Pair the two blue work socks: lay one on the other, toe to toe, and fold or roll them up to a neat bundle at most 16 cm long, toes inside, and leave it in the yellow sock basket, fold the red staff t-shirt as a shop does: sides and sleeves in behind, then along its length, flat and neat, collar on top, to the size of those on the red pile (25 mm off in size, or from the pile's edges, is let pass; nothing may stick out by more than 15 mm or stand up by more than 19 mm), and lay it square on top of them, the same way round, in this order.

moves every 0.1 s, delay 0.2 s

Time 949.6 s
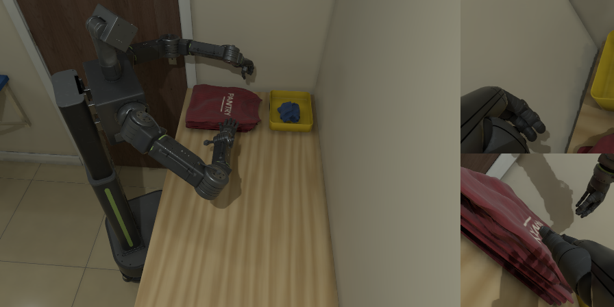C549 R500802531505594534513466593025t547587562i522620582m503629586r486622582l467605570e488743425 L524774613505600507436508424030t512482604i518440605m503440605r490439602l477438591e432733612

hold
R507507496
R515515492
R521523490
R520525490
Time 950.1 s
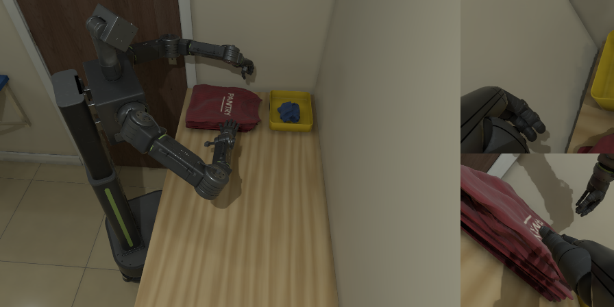C549 R502804530505594534513466593025t547587562i522620582m503629586r486622582l467605570e488742425 L524774613505600507436508424030t512482604i518440605m503440605r490439602l477438591e432733611

R514525494500500500500
R506524499
R501520504
R499516507
R500509509
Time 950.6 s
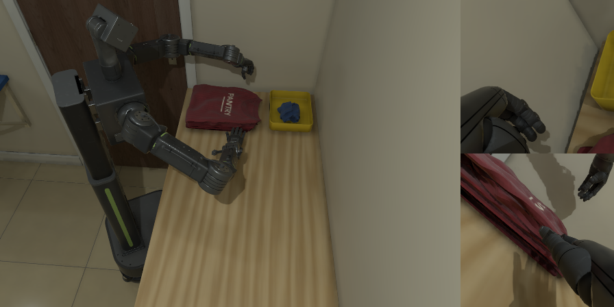C549 R508814528505594534513465593025t547587562i522620582m503629586r486622582l467605570e491742430 L524774613505600507436508424030t512482604i518440605m503440605r490439602l477438591e432733612

R500504510
R500501512
R500500513
R500499513
R499499512
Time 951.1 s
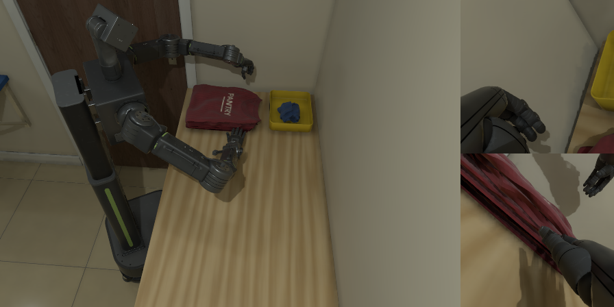C549 R508817534505594534513466593025t547587562i522620582m503629586r486622582l467605570e491745434 L524774613505600507436508424030t512482604i518440605m503440605r490439602l477438591e432733612

R499499510
hold
R499499499
R498499490
R497498482
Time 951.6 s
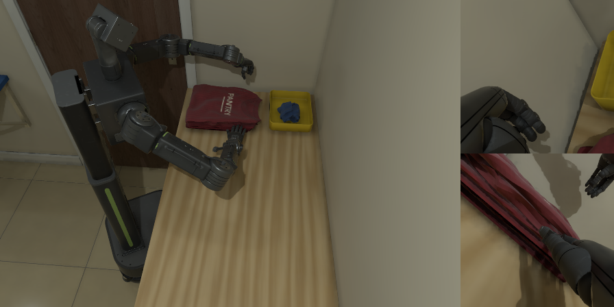C549 R508817536505594534513466593025t547587562i522620582m503629586r486622582l467605570e492746437 L524774613505600507436508424030t512482604i518440605m503440605r490439602l477438591e432733612

R496497476
R495490473
R493482472
R491475474
R491472477
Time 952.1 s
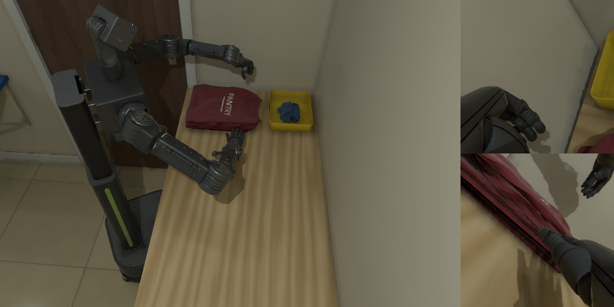C549 R507814527505594534513466593025t547587562i522620582m503629586r486622582l467605570e490742428 L524774613505600507436508424030t512482604i518440605m503440605r490439602l477438591e432733612

R493479485
hold
hold
hold
hold
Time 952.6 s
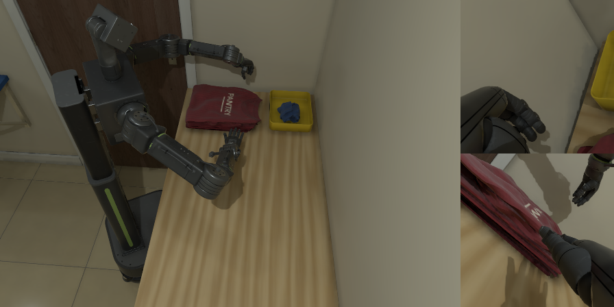C549 R505807521505594534513466593025t547587562i522620582m503629586r486622582l467605570e488736421 L524774613505600507436508424030t512482604i518440605m503440605r490439602l477438591e432733611

hold
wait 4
R497495515
R496490531
R495487546
R495487553
